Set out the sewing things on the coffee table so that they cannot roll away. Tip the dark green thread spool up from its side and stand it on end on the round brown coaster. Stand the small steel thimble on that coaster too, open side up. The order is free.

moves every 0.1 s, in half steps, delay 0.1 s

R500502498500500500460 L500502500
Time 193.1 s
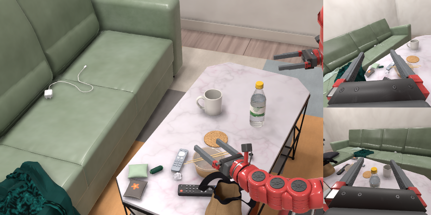C539 R593774642400507497498511599080e673751600 L516772530444507583581524553080e603763466

R495504490500496500500
R485508479500490500500
R472512462500480500500
R457518446500472500500
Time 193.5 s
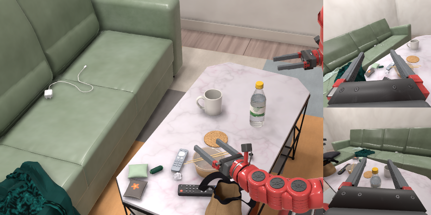C539 R591775639401507493494511599049e672751601 L515772530444507583581524553080e602763466

R442524427500468498500 L502502498
R429530408502470494500
R422532394504478492500
R420532386505488490500
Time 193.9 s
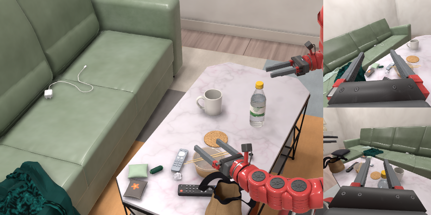C539 R580779627403509477478511597040e668753602 L516772530444507583581524553080e603763466

R419536384507496486500
R422542386507504484500
R432558390509512477500
R444576397510520471500
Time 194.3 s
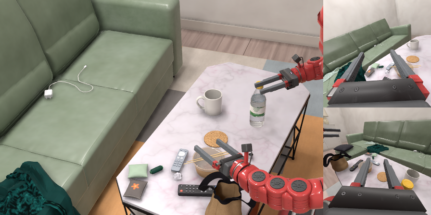C539 R566787607404520479480509598040e666754594 L516772530444507583581524553080e603763466

R461590408510526465500
R479598419510528463500
R495594438510528463500
R504582458508526469500
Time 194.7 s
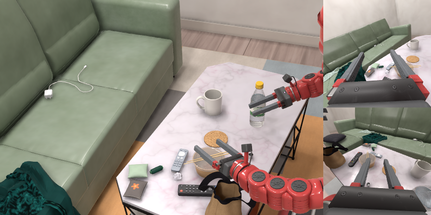C539 R562802595408539493495506600040e667754586 L516772530444507583581524553080e603763466

R508568469507522474500
R509560475505520478500
R511564479505522476500
R513568479505522474500e470514544
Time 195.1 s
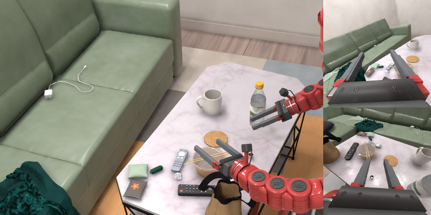C539 R563810591413549502505504600040e666754591 L516772530444507583581524553080e603763466

R515576479502522472500
R519582475502522470500
R519584473500520470500
R517580473501518474500
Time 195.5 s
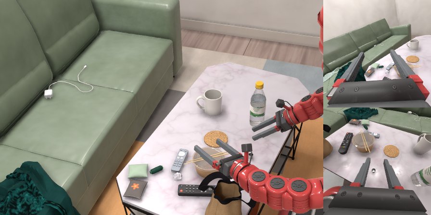C539 R565823587422562513518501598040e662760592 L516772530444507583581524553080e603763466

R513572477499514478500
R509562485499510484500
R506548492
hold
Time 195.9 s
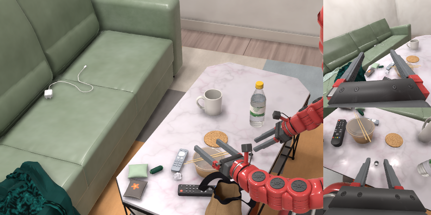C539 R566832585428567517523500597040e658765586 L516772530444507583581524553080e603763466

R502514498
hold
hold
hold
R492520500500500500490
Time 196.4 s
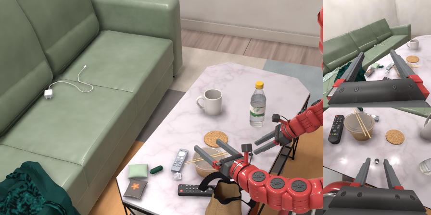C539 R566834585429568517523500597040e657765586 L516772530444507583581524553080e603763466

R482538503
R476552505
R474554507
R480546507498500498500
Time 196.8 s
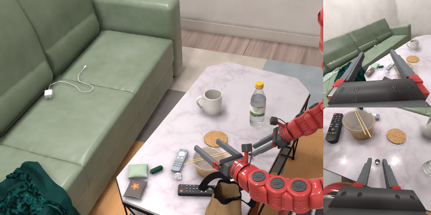C539 R563840585429568517523500597030e654769582 L516772530444507583581524553080e603763466

R484538505
R490524505
R498514502500500498500 L500500500
hold
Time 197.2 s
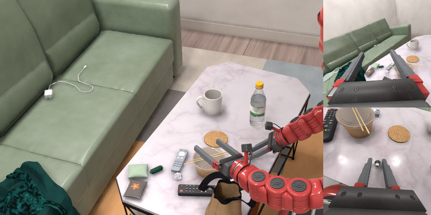C539 R561844586429568517523500597030e650771581 L516772530444507583581524553080e603763466

hold
hold
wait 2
R502504500
hold
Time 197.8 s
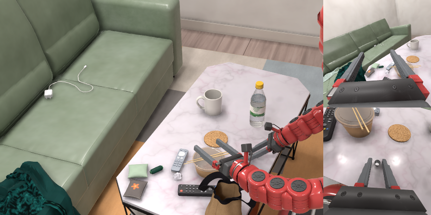C539 R561845586429569517523500597030e650771581 L515772530444507583581524553080e602763466

hold
R502504500
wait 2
R500502500
R500502500500500500497
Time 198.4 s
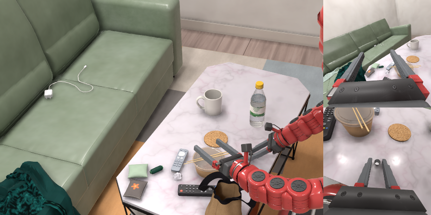C539 R561845586429569517523500597030e650771581 L515772530444507583581524553080e602763466

hold
hold
R500502500500500500497
hold
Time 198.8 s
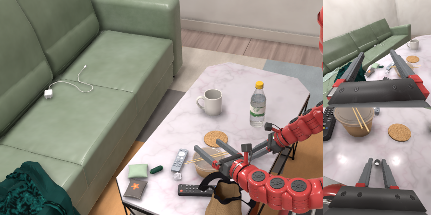C539 R561845586429569517523500597024e650771581 L515772530444507583581524553080e602763466

R500502500500500500497
hold
R502502500500500500497
hold
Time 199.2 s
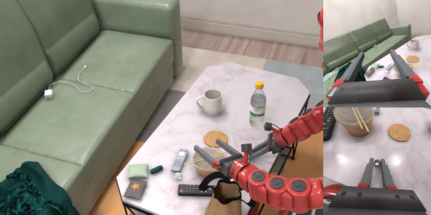C539 R561845586429569517523500597018e650771582 L515772530444507583581524553080e602763466

R502502500500500500497
hold
hold
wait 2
R500482500
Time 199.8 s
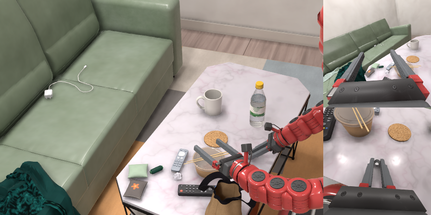C539 R561845586429569517523500597017e650771582 L515772530444507583581524553080e602763466

R500462502500502502500
R498434506500506502500
R493418512500512502500e506464534
R478410529500524502500e487466525
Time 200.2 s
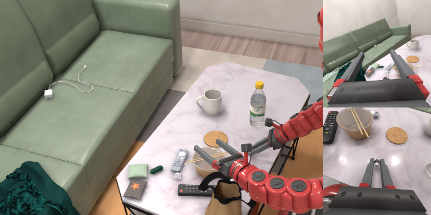C539 R560835588430569519526501596017e651767587 L516772530444507583581524553080e602763466

R465416546502534502500e469474512
R446440569502540500500e440488503
R427464584502542500500
R411492593502538500500
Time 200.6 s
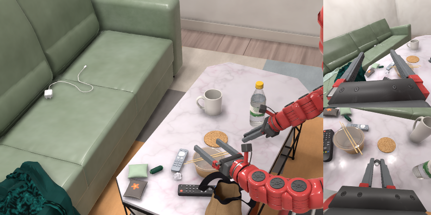C539 R554826596434569530543500591017e644764589 L516772530444507583581524553080e602763466

R401510592502532502500
R401524588502524500500
R402526578
R410526567502504500500
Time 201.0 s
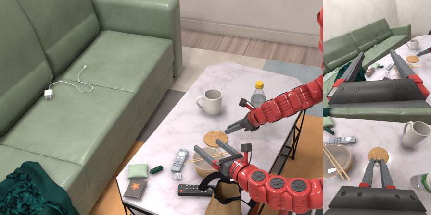C539 R536829611440569540555500583017e626767590 L515772530444507583581524553080e602763466

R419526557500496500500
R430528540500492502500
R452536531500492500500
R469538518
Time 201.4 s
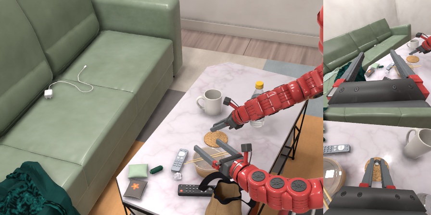C539 R526834617438569538553500585017e614768593 L515772530444507583581524553080e602763466

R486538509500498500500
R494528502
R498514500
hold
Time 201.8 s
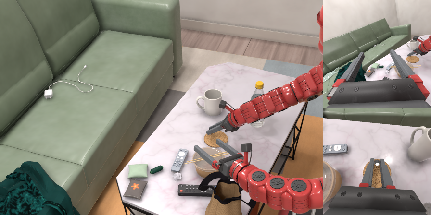C539 R524838618438569538552500586015e611769592 L515772530444507583581524553080e602763466

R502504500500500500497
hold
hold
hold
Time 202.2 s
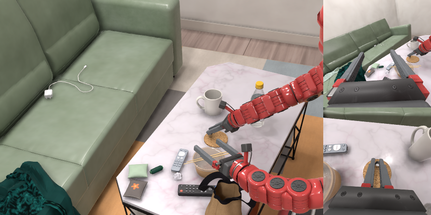C539 R524839618438569538552500586012e611770592 L515772530444507583581524553080e602763466

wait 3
R510484493496502502528
R517464487492504504500
R523442475480510509500
R516430463469518516500
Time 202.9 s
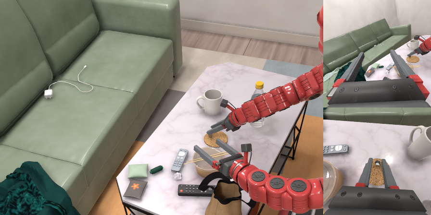C539 R526834617437569536554504584040e615768594 L515772530444507583581524553080e602763466

R495442452449528523500
R469460448433536528500
R441472445421542528500
R429478446417546527500
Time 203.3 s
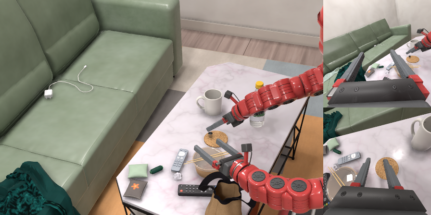C539 R522826608433571524566541563040e616766594 L515772530444507583581524553080e602763466

R425476446415548521500e447500479
R423472446415548517500e439500477
R421466444412548511500e429496478
R421464444412548507500
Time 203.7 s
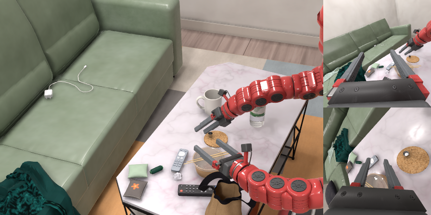C539 R511823601432572510572565525040e607766590 L515772530444507583581524553080e602763466

R417456445414548501500
R417454443414548497500
R415450443415550491500
R417452443415550487500
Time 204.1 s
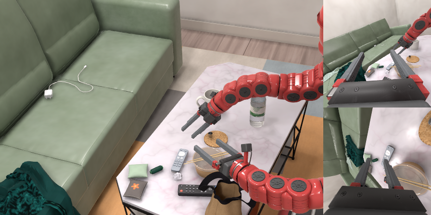C539 R498816592433574494572564473040e593764586 L515772530444507583581524553080e602763466

R417450445419550481500
R421456446423548476500
R423452450431544476500
R429456454441540475500
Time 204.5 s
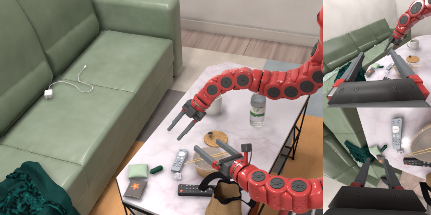C539 R485809583437575480564535432040e576757585 L515772530444507583581524553080e603763466

R438462461449534477500
R442464467459530478500
R454474473467524482500
R461476480475518485500
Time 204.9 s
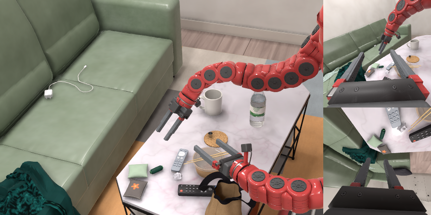C539 R474803577442576470552507415040e563749586 L515772530444507583581524553080e603763466

R479488485483512489500
R488490495
hold
hold
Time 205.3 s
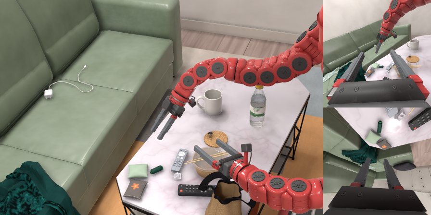C539 R472801576444577469549500413040e559745587 L515772530444507583581524553080e603763466

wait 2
R502506500 L502500500
R502510500e500506500 Le498500494
R502518500e500514500 Le498504492
R502524500e500522500 Le497508488
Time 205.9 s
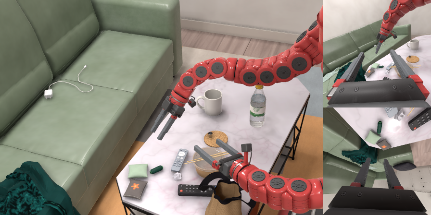C539 R472802576444577469549500413040e559746587 L515772530444507583581524553080e603763465

R502532500e500530498 Le497512486
R502538500e500536498 L502500500e497514482
R502544500e500544500 Le495516480
R500546500e501548510 Le495520480
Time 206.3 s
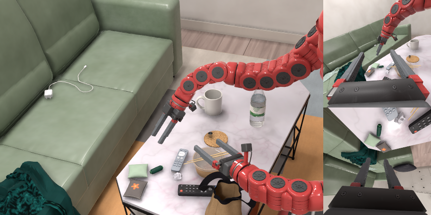C539 R473809576444577469549500413040e560752589 L516772530444508583581524553080e602765463

R496544500e498552496 L500500500e493520480
R496546502e495552480 Le493522480
R498554502e498558496 Le493520480
R498554502500500502500e495556486 L502500500e493520482
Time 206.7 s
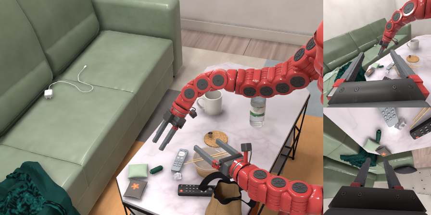C539 R472819575444577469549500413040e560761589 L515772530444508583581524553080e602769460

R496550504e500556500 Le491520482
R500552502e497556490 Le491520484
R498548504e498556494 Le491518486
R500548500e495552482 Le491516488
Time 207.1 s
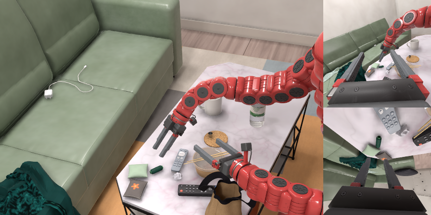C539 R472826576444577469549500413040e560770590 L515772530444508583581524553080e600772457

R500544502e497550490 Le491514488
R500538502e493536478 L502502500
R500532504e495530480 L502504500
R498518502e499508512 Le494508492
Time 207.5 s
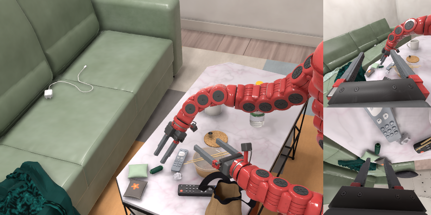C539 R473836575445577468549499413040e560778590 L515772530444508582581524553080e599775455

R488488509e493504478
Re491496474 L504500500
Re492506470
R500504500e492510472 L502502498
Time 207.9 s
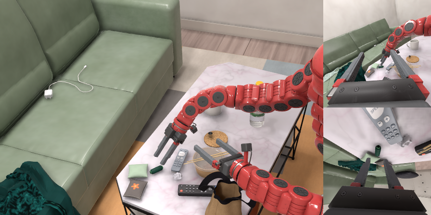C539 R472834576444576469548500413040e560777591 L516772530444507583581524553080e599775455

Re494512472
Re495512474
Re493512474
Re493512474
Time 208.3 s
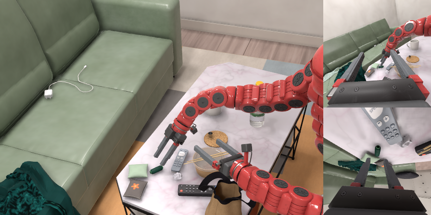C539 R472835576443577469548501412040e560777590 L516772530444507583581524553080e599775455

R500500502
hold
R496510500498498500497
R490528495 L500502500
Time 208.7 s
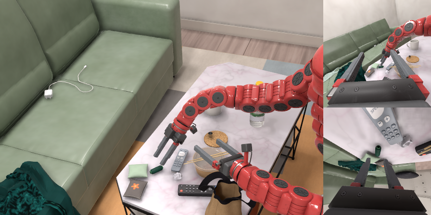C539 R472835576444576469549500413040e560777591 L516772530444507583581524553080e599775455

R485546491
R483554489
R481550491
R487544491
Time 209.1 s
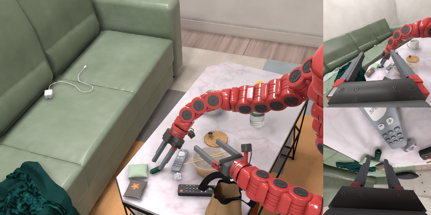C539 R469843574444576467549499413037e555776588 L515772530444507583581524553080e599775455

R492532494
R494516496500502500497
hold
R500504502
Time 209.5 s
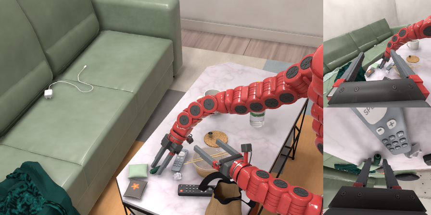C539 R468846574444576468549499413034e552775587 L515772530444507583581524553080e599775455

hold
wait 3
R500500500500500502496
hold
hold
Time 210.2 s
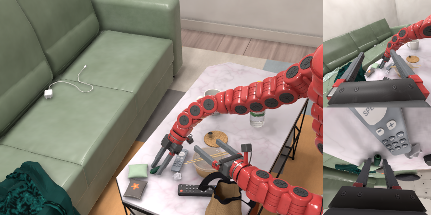C539 R468846573443576468548499413030e552776587 L515772530444507583581524553080e599775455

R500502502500500500496
hold
R500502500500500500496
hold
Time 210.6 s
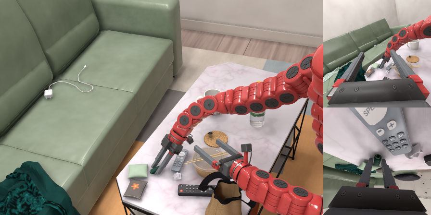C539 R468846574443576468548499413022e552776587 L515772530444507583581524553080e599775455

R502500500500500500496
hold
R502500500500500500496
hold
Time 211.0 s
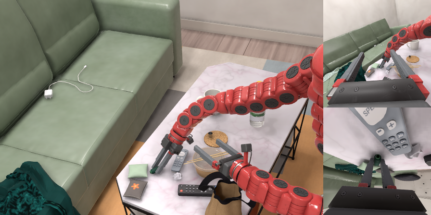C539 R468846574443576468548499413019e552776587 L515772530444507583581524553080e599775455

R500502500
hold
hold
hold
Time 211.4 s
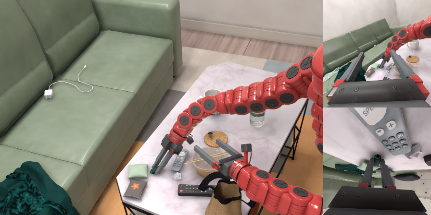C539 R468846573443576468548499413019e552776587 L515772530444507583581524553080e599775455

R500480502502498502500
R500456502506494504500
R507430512515482509500
R513418519521466515500
R526426541531446522500
